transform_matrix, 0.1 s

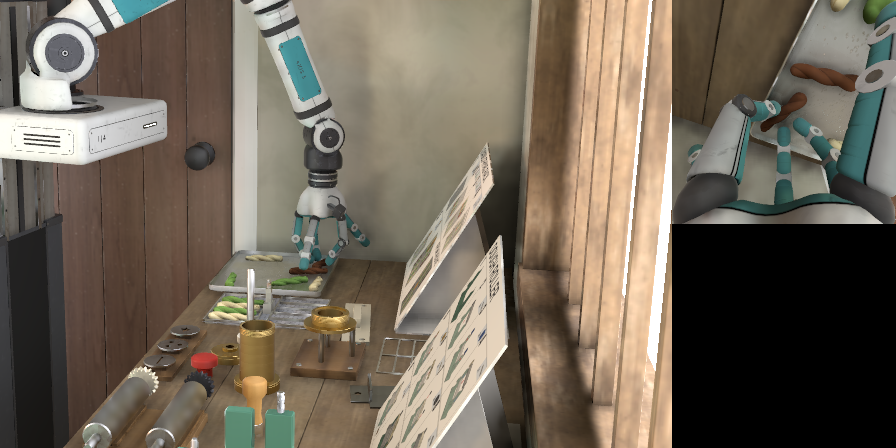R 460 305 842, 0 0 -100, -96 28 0, 25, tips 0 -21 146, 113 -37 129, 12 16 146, -12 17 147, -112 -36 130. Base. Camera 1112 -1691 1423, -29 93 -24, 95 30 2
matrix: -0.276 -0.961 -0.004 0.460 -0.961 0.276 0.004 0.305 -0.003 0.005 -1.000 0.842; gripper: 0.025; thumb: 0.000 -0.021 0.146; index: 0.113 -0.037 0.129; middle: 0.012 0.016 0.146; ring: -0.012 0.017 0.147; little: -0.112 -0.036 0.130
base: 0.000 0.000 0.000

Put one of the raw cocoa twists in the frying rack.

matrix: -0.276 -0.961 -0.003 0.460 -0.961 0.276 0.004 0.305 -0.003 0.004 -1.000 0.841; gripper: 0.024; thumb: 0.000 -0.020 0.146; index: 0.112 -0.036 0.129; middle: 0.011 0.015 0.146; ring: -0.012 0.016 0.147; little: -0.113 -0.036 0.129
